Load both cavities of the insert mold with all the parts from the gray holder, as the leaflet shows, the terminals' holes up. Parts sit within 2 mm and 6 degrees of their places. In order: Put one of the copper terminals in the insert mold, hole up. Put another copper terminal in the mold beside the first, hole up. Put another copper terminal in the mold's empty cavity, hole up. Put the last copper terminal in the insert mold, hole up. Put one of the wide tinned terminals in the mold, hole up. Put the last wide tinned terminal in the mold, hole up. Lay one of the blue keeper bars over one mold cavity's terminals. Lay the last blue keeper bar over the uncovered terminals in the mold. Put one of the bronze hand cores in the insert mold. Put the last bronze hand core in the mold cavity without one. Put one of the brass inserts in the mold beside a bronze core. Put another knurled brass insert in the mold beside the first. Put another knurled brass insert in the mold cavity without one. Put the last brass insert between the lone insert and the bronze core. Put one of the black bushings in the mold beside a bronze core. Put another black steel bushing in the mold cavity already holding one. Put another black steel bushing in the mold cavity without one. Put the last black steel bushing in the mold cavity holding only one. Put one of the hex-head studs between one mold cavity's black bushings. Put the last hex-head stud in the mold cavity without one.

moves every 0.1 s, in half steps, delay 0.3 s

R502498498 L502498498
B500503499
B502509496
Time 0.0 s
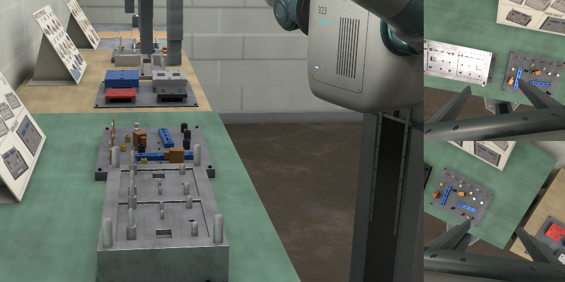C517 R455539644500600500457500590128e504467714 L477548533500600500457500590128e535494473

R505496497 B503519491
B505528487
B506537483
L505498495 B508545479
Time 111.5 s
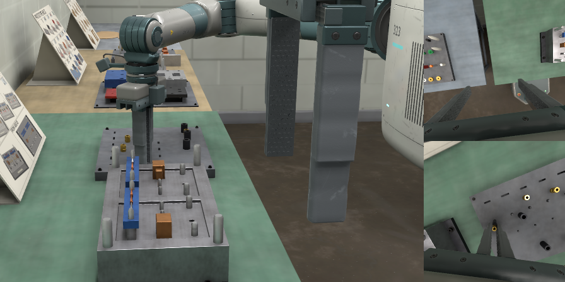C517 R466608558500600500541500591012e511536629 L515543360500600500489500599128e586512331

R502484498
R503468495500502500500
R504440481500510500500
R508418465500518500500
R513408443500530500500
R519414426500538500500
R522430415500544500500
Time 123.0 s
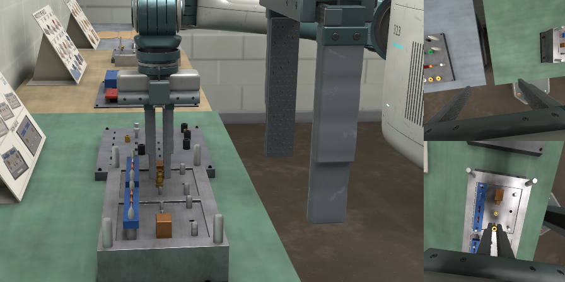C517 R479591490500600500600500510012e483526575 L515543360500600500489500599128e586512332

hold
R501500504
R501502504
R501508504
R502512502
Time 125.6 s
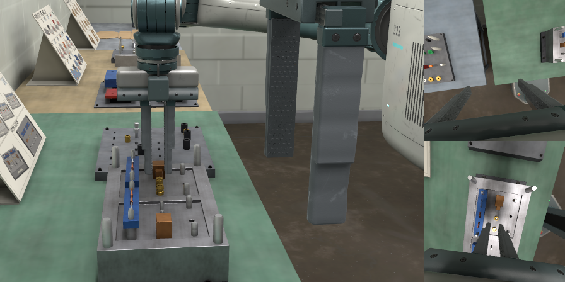C517 R477586497500600500599500511021e486522584 L515543360500600500489500599128e586512332

R470492641502494498500
R470496641502494498500e556506605
R469498643500494500500e561504600
R467498642500494500504
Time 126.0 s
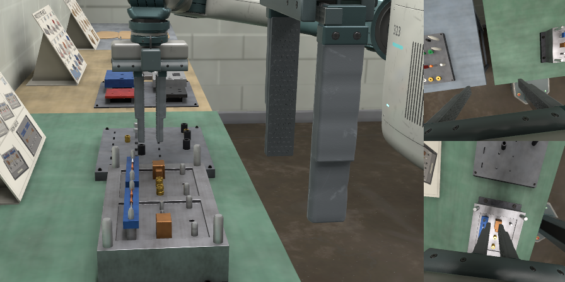C517 R472581519500600500599500515021e493522603 L515543360500600500489500599128e586512332

R469498643500494500500
R467498642500494500500
R467500642500494500500
R469502643502494500500
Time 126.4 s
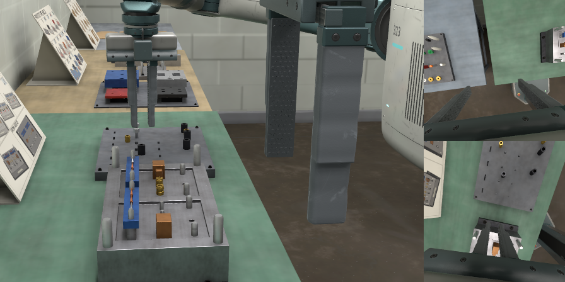C517 R466581541500600500598500518025e504523620 L515543360500600500489500599128e586513332

R469506643502494500500e560510561
R470514641502494500500e557506554
R470528639502494500500
R472544631502494500500
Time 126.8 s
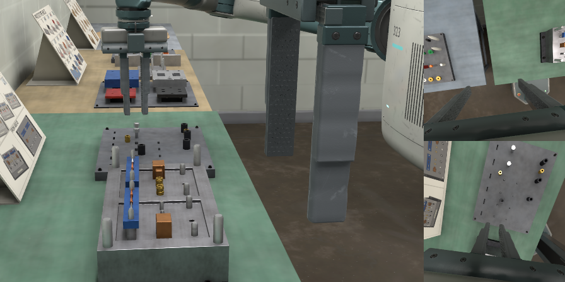C517 R461581564500600499598500522025e514525632 L515542360500600500489500599128e586513332

R474562623502494500500
R476574605
R483580582
R489572555502498502500
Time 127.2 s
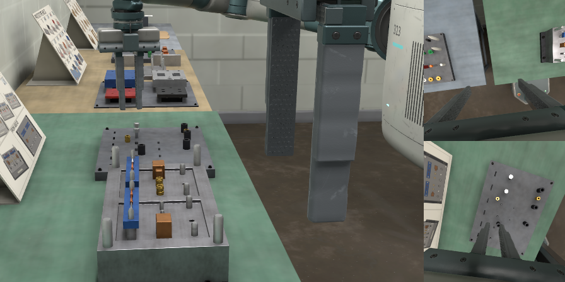C517 R455586586501600500597499525025e522528640 L515543360500600500489500599128e586512331

R495556532
R499536514
hold
hold
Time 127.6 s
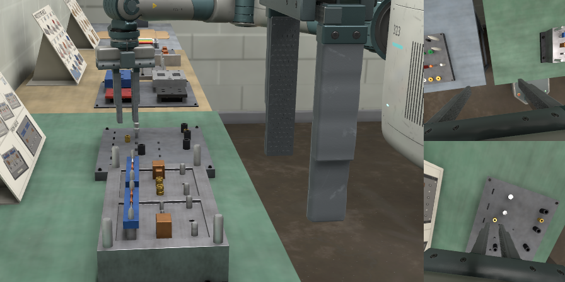C517 R452599599501600500596499527025e526532642 L515542360500600500489500599128e586512331

hold
hold
R502512500
R502524500
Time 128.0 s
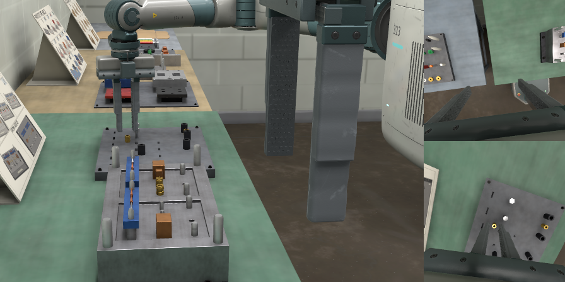C517 R452602600500600500596500527025e526533642 L515542360500600500489500599128e586512331

R502530500
R500526498
R500516498
hold
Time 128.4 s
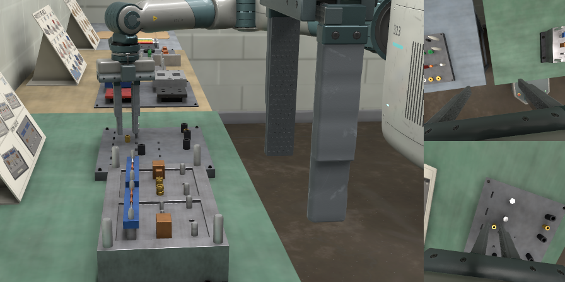C517 R452605601500600501596500527025e526534642 L515542360500600500489500599128e586512331

R502502500
hold
R502498500498500500475
R502498500
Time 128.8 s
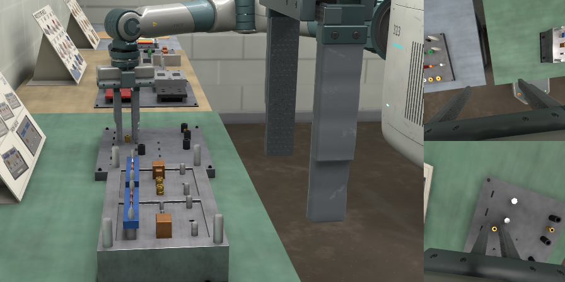C517 R452607600500600501596500527025e526535642 L515542360500600500489500599128e586512331

hold
hold
hold
hold
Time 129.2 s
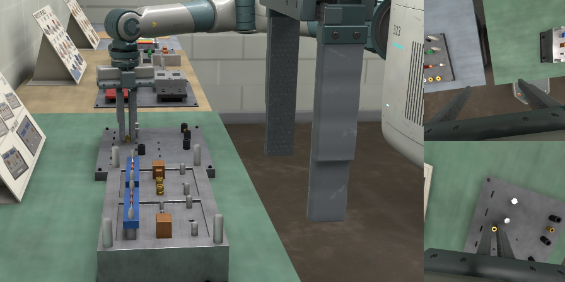C517 R452608600500600500596500527012e526535642 L515542360500600500489500599128e586512331

R503482497
R504464491
R509434469
R514412446502502500500
R519402416e470460477
R524406395500504500500
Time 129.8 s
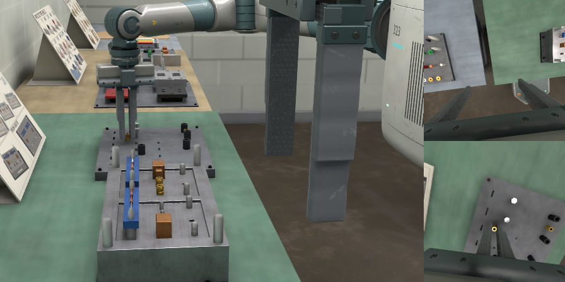C517 R452604600500600500596500527012e526534642 L515542360500600500489500599128e586512331

R530422380500506498500
R532436370
R533456364500506498500
R534472360498506500500
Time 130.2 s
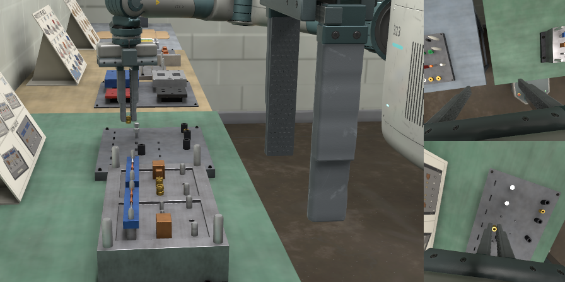C517 R455590586499600500597500525012e521528638 L515543360500600500489500599128e586513332

R534486358498506500500e434488431
R535492356e433486425
R535496354498504500500
R537498355500506500500
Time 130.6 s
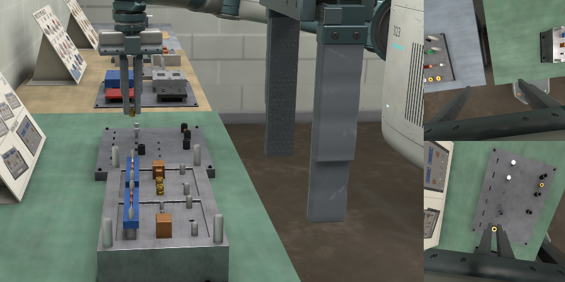C517 R460583564500600501598500522012e511525629 L515543360500600500489500599128e586513332

R535500354500506500500
R535500356498506500500
R535500356498506500500
R535498356498506502500e442492384
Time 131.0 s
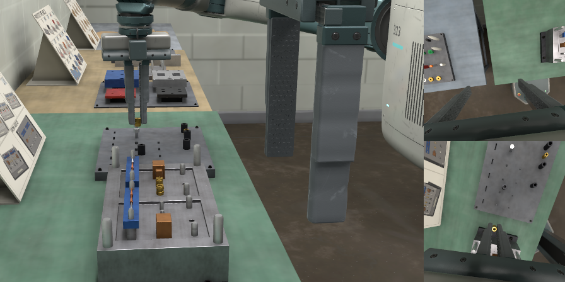C517 R466582540500600501598500519012e499523614 L515543360500600500489500599128e586513332

R535498356498506502500e448488379
R535498356e453486372
R535498356498506500500
R535500356498506500500
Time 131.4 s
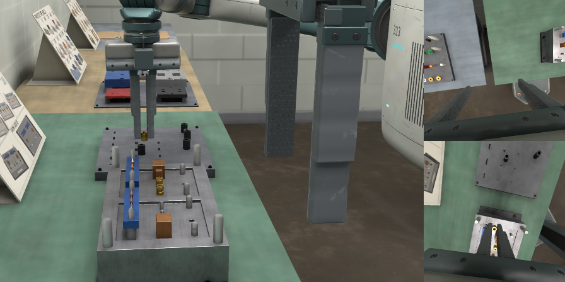C517 R471582516500600501599500516012e489522595 L515543360500600500489500599128e586512331

R533504364498506500500
R530514376
R527530400500504502500
R521542427
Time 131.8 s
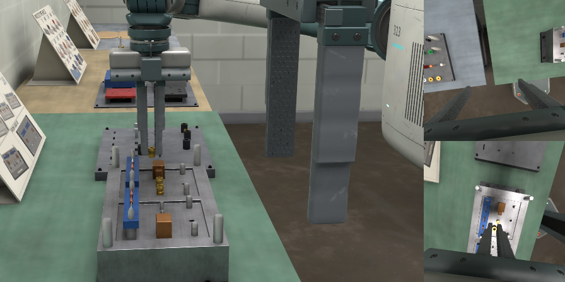C517 R476582492500600501599500512012e483520574 L515543360500600500489500599128e586513332

R512544456
R507536479
R503522495
hold
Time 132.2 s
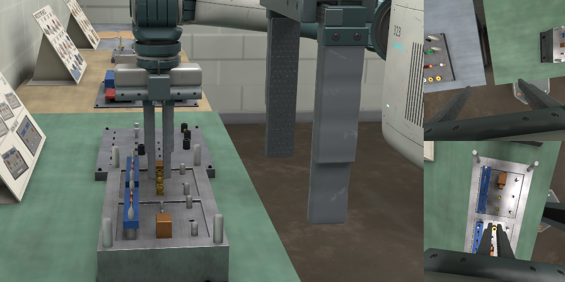C517 R480587476500600501599500511012e481523560 L515543360500600500489500599128e586512332

hold
hold
hold
R502502502
